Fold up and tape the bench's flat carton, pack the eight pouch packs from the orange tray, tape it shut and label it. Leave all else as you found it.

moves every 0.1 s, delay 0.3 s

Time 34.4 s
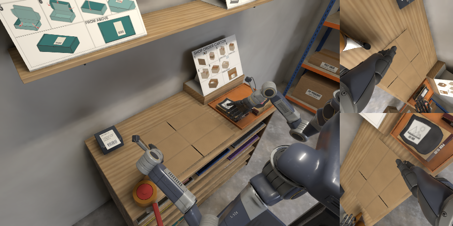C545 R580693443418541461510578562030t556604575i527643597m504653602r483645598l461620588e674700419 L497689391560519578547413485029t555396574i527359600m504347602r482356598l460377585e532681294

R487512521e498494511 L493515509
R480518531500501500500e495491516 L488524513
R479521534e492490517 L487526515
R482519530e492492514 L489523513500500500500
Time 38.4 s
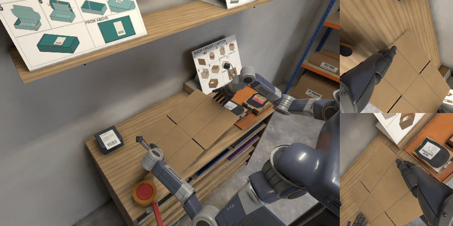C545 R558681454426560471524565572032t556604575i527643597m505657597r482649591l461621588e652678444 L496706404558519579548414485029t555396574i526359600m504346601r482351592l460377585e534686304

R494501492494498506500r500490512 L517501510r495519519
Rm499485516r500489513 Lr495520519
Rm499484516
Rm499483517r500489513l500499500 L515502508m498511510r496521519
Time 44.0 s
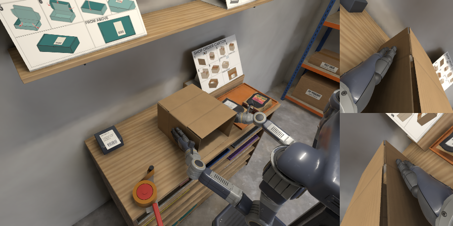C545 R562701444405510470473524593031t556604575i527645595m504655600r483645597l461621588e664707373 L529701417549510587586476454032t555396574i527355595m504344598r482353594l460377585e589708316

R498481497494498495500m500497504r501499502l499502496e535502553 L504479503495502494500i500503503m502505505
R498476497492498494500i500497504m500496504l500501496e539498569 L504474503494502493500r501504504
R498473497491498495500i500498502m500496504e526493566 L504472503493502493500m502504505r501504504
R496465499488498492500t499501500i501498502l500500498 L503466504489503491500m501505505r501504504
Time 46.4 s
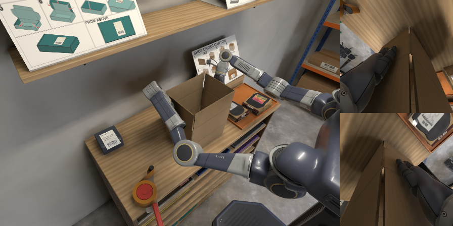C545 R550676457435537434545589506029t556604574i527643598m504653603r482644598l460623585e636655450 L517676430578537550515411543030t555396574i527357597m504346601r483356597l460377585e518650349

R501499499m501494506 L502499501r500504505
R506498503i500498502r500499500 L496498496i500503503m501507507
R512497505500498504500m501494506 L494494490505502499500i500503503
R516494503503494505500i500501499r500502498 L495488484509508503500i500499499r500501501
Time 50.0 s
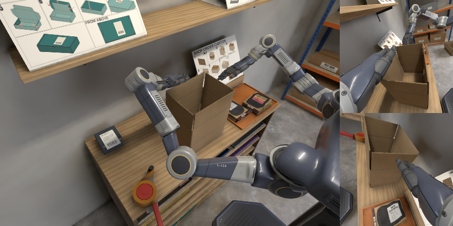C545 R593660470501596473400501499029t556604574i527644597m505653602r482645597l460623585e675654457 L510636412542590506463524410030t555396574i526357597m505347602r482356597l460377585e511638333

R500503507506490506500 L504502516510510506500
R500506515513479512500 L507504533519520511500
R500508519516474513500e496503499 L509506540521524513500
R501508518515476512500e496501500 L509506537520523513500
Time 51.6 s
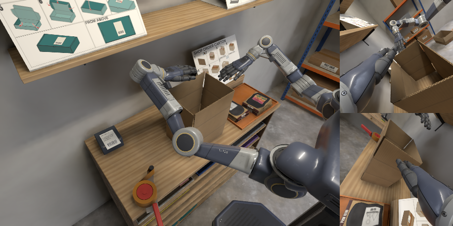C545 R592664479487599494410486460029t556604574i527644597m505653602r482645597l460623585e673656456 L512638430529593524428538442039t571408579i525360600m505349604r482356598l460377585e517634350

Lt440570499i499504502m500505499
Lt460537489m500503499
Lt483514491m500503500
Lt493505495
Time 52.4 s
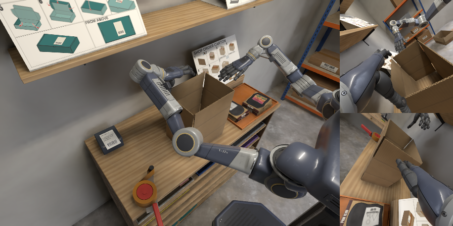C545 R592664479487599494410486460029t556604574i527644597m505653602r482645597l460623585e673656456 L512638430529593524428538442096t516536607i522371607m504370608r487369605l470377586e517634350

R495506496 L503533505t500494503i500505503m500505503r500504503
R492502492 L509518507t500497502i499504502m500502501r500503502
R488497488 L515502510t500505496i500502501m500502501e502500506
R485494486501500499500 L518496511t500502499
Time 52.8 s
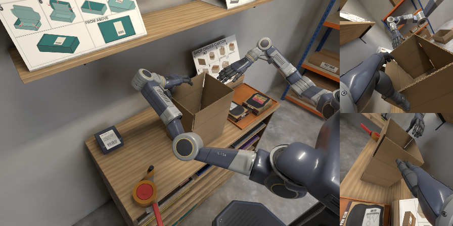C545 R590667478487599494409486461029t556604574i527644597m505653602r482645597l460623585e673658456 L512651432530593523428538442096t515524617i521383617m504382619r488382615l472388597e517640350

R485494486502500497500 L518497511t500496501i500502501m500502501r500504503l500501501
R484498486502500496500m500502498 L517501512r500504503
R484501486502500496500 L517504512t500493502i500502501m500502501r500505503l499502501
R485504486503499495500m501504496 L519507512500501501500r500503501
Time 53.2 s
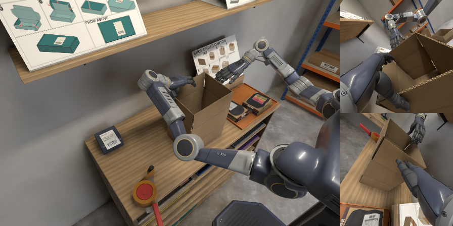C545 R585666473489599495409488460028t556604574i527644597m504652604r482645597l460623585e670658456 L518653437529593523428537442096t515526616i521385618m504385620r488384617l472390598e518643351

R487505487503499494500m502505495e487491503 L518509512499501502500t499500500i500498499m500498499r500496497l500495496
R490508490503499493500m503504495e489492502 L518513511498500503500m500498499
R494512493503499493500m503503496e490495501 L516518510497500504500
R497515496503499494500e493498500 L513523509494500507500t500499500i500499500
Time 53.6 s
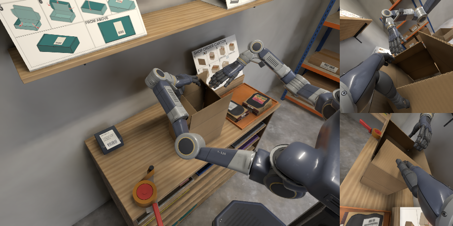C545 R579666469495600498408495461029t556604574i527644597m502652604r482645597l460623585e665656457 L525656442528593522427536442096t516521618i521388620m504387621r488389620l472392600e520645354

R501516500502500494500m503503496 L511527508492500510500t502499500
R504515503m502501498 L509529506491500512500t501499500
R506513504 L506529504490500512500
R507509504m498499500 L504524502492500510500
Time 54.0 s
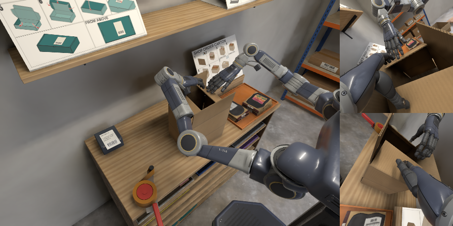C545 R577672467504600502408504461031t556604574i527644597m506656599r482645597l460623585e662654457 L531665446517598513423521440096t515521617i521385619m504385620r488384616l472387596e522646358

R505504503m498499501 L502520500495499507500t501500501e502500503
Rm498502497 L500515498497499503500i500501500m500501500
R505498501500500500500m499502498 L499509498t502495503i500503502m500501501
R526490508499503505500m499501498 Lt502491503i500505502m500502501
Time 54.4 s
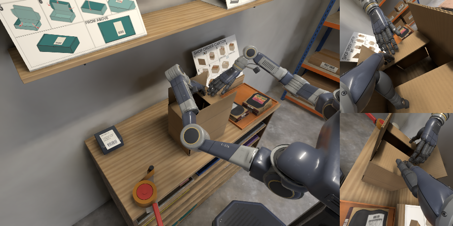C545 R579675468505600502408506461029t556604574i527644597m506654602r482645597l460623585e664656457 L532674448501600502421502438096t514521617i521385619m504384619r488384616l472387596e524645362

R547481513497507510500m500502498 Lt501490503
R554475500495509513500m500499500e550519487 Lt501492503
R549473481495509514500m500499501e548523481 L500504498t501495502
R542472466496509515500e540527476 Li500499500
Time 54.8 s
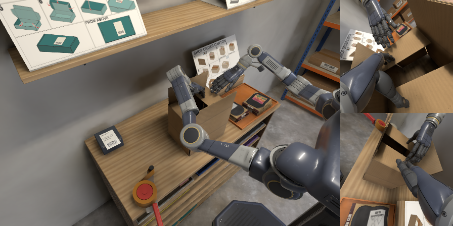C545 R586672471501600501407501464030t556604574i527644597m504654601r482645597l460623585e668657457 L532675448501600501422501438096t514519619i521389620m505383619r488384616l472387596e524645362

R534472457497508515500e531528474 Li500499500
R515480454498508515500e518529474 Lt501496501
R494490454500508514500e505530476
R473500453503507514500e492531478 Lt501498500i500499499
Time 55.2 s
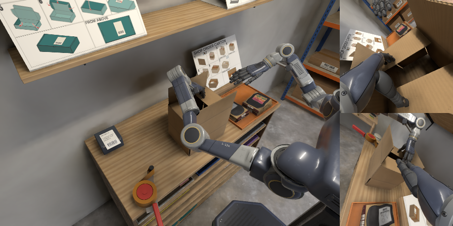C545 R608659460475597497406475479029t556604574i527644597m505654602r482645597l460623585e692671445 L532675448501600501422501438096t514518619i521389621m504384619r488384616l472387596e524645362

R459507453506507514500e483532479 Lt501500500i500498499m500502501
R454510453506508514500e476533477
R454509453506507514500e472532474 Lt501499501
R455509458506506512500e470527475 Lt501498501
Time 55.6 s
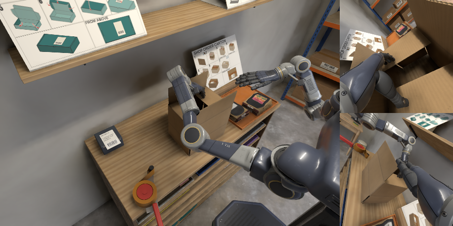C545 R600657442457590503410458487029t556604574i527644597m504654602r482645597l460623585e692681437 L532675448501600501422501438096t514518619i521388620m504384619r488384616l472387596e524645362

R458511466505504509500e471522478 Li500501500
R465514478503502505500e478516483
R472517490e487510487
R480517502501500501500e496507488 Lt501497501
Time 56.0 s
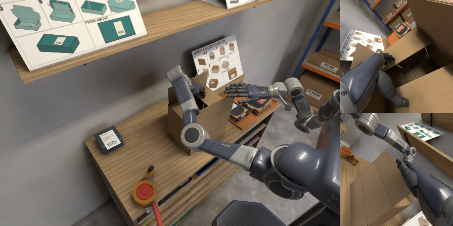C545 R578662423441579517419442492029t556604574i527644597m504654602r482645597l460623585e678696425 L533675448501600501422501438096t514518619i521387620m504384619r488384616l472387596e524645362

R486516511503500502500e503506489 Lt501496502i500501501
R486512518505500504500 Lm500503501
R483509522507500506500
R482511524509500507500 Lt501497501m500502501
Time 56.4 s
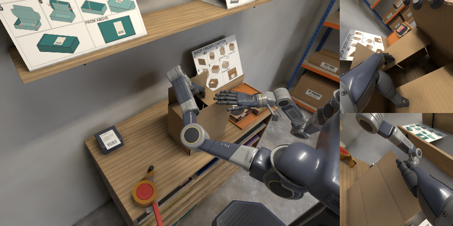C545 R569668422440578518420440492029t556604574i527644597m504654602r482645597l460623585e674699421 L532675448501600501422501438096t514518619i521388620m504384619r488384616l472387596e524645362

R482514524510500507500 Lt502499500i500499499
R484520521509501506500i498498502m500498502l500499501 Lt502500500i500498499
R487525515507501504500i498497503m500497503 Lt503501500
R495530506i498496504m501497504r500499501 Lm501501501
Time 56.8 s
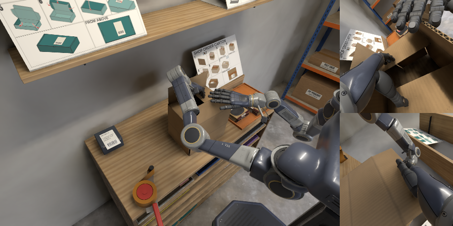C545 R561672433431566528428433482031t556604574i528645594m504655600r482645597l460623585e677700418 L532675448501600501422501438096t513518619i521389620m503384619r488384616l472387596e524645362

R502530496498500497500l500499502 Lt502501500i500499500
R507525489490500491500i500499502m504496505l501499502
R510518485484499486500i501501500m502496505r502497504l502499502 Lt500501499
R510510485480499483500i501501499m502497503r502497504l502498503
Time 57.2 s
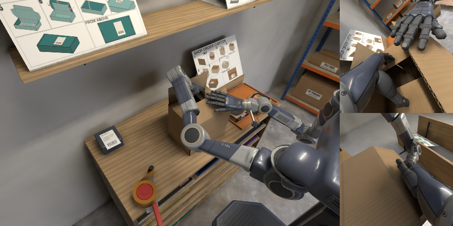C545 R558681436428562532431430480029t556604574i526642598m503655600r481647595l458624583e681702413 L533675448501600501422502438096t515518619i521386619m505384620r488384616l472387596e524645362

R509506488477500480500m501497503 Lt501502499
R508503490475500479500l501497504e486480546
R507501491475500479500
R505505492480500483500l501497503
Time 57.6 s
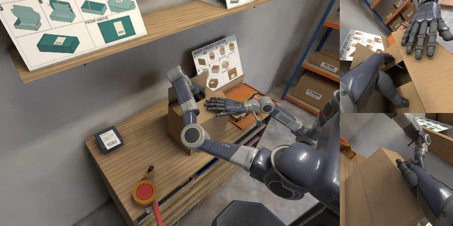C545 R563686430441579515419441494029t556604574i527643597m505653602r482646596l460624584e678702412 L533675448501600501422502438096t514519618i521386620m504384620r488384616l472387596e524645362

R504509494485499487500m500498502r500497503l501496504
R503508495491499492500m499498502l500497503
Rm499497504r500495505l500496504
Rr500494507l499495506
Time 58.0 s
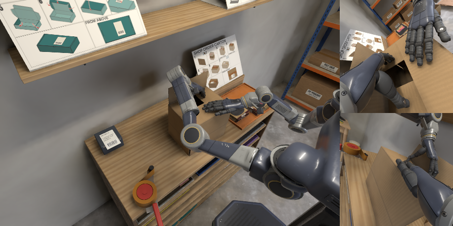C545 R566687427463592486407464510029t556604574i527643597m506654601r483647595l461625583e673694429 L533675448501600501422502438096t515520618i521386620m505384620r488384616l472387596e524645362

Rm498496505r499494507l499495506
Rm498495506 L499499499t500497502i500503501m499502501r500507504l500507505
Rr499493508l499494507 L502481500t500485505i500509504m499505502
Rm498495506l499493508 L505460501t501470506i500516505m499510502
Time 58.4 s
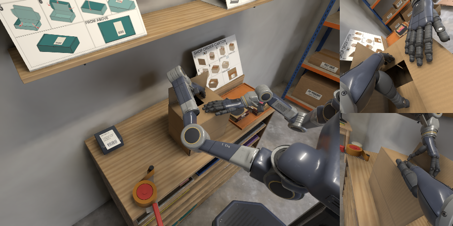C545 R566687426463592485407465510030t556604574i527643597m506655600r483648593l461626582e672694429 L533675448501600501422502438096t515520618i521386620m505384620r488384616l472387596e524645362

Rr499493508l499492508 L502454500500491500500t501460504i499521505m500512502
Rr499492509l499492508 L495459497500481501500t501467501i499518504m500512503r500502501l500502501e491481491
Rm498496505l499492509 L491472495500480501500t500522498i500497500m500500503r500504501l500503502e489486486
Rr500491510l499493508 L495487497500489500500t499528499i501491499m500502502r500505501l500503502
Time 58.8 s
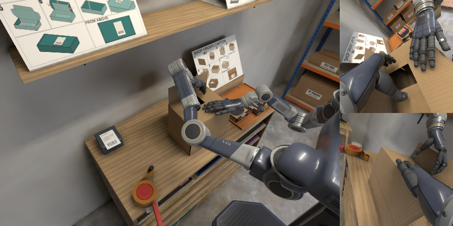C545 R566687426463592485407464510030t556604574i527643597m505655601r482647594l460625582e673695429 L534664448501600501423501437087t515498624i521399624m504392622r488391620l472394601e525641363

Rl500492508 L499498499t499522499m500502501r500507501l500506504
Rm499495505r501491510l500492508 Lt500505499i500497500m500503500r500504500l500504502
R500500500500500500500r500491510l500492509 L500500500l500502501
Rm499496503r500490510l500492509
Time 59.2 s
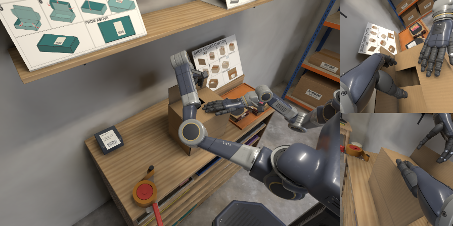C545 R566687426463592486407464509029t556604574i527643597m504654602r482646595l460624583e673695429 L531654447500600501438501421090t515505625i521401625m504398625r488396621l472397603e521635359

Rm499497502 L501499499
Rm500502497r500494506l500496503 Ll499497498
Rm501504497r500496504
R502504499m501503497 L501499499500499500500
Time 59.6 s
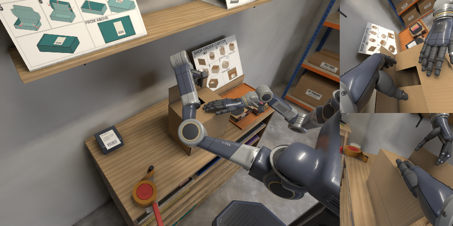C545 R565686427460591487408461509027t556604574i527643597m503650606r482642601l460620589e673695428 L531655447500600501438501421092t515507624i521399626m504400625r488399621l473403606e521635359

Rm501501499 L497492497500491500500
Rr500496504 L491482494500479500500
Rr500497503l499497503 L486477493500471500500l499498499
Rr499497503l499497502 L485478494499470500500l499496498
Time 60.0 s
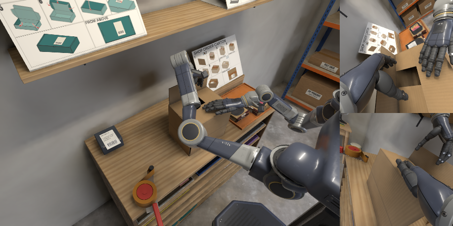C545 R566686427461591487408462509029t556604574i527643597m504653603r483642600l461620588e673695428 L531653447500600500443501418092t515507624i521400626m504400625r488399621l473403606e521635358

Rr499498502l499498502 L485482496498470500500e495481488
Rl499499501 L483487498497470499500e498481494
Rr500498502 L480493500496469499500e501484498
Rr500498502l500498502 L478499502496468499500
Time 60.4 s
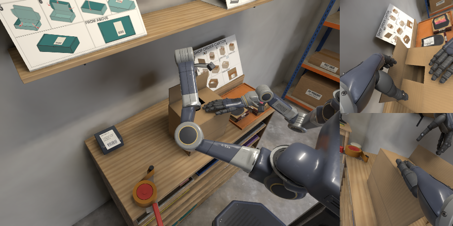C545 R566686426461591487408462509029t556604574i527643597m504653602r482643600l460620587e673695428 L525645444500600500478500403092t515507624i521400626m504400625r488399621l473402606e518631353

Rl500498502 L481508503496473499500
Rr499498502l500499502 L487519501497481499500
Rr499498502 L496524496499490499500
Rr499498502l499498501 L503524491
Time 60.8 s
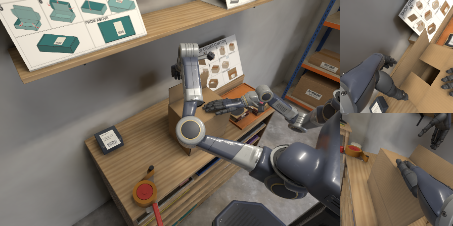C545 R566686426461591487408462509029t556604574i527643597m504653602r483644599l460622586e673695428 L516643445503600495524494403092t515507624i521400626m504400625r488399621l473401605e518624351

Rl500495504 L509516487
Rl499497503 L512505483e494503487
Rl499498502 L514500482499500500500
Rl499499501 L515501482
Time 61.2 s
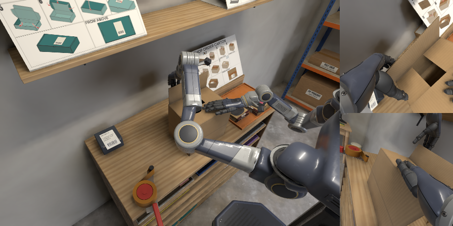C545 R566686426461591486408462509029t556604574i527643597m504653602r482645598l460622586e673695428 L515653443505600494537492407092t515507624i521400626m504400625r488399621l473401605e517628349

Rr499499502 L515503482i501502500
Rr499499501 L514507483i502504501
Rl499499501 L513511485499501499500
Rr499498502 L511513486498500499500i502505501
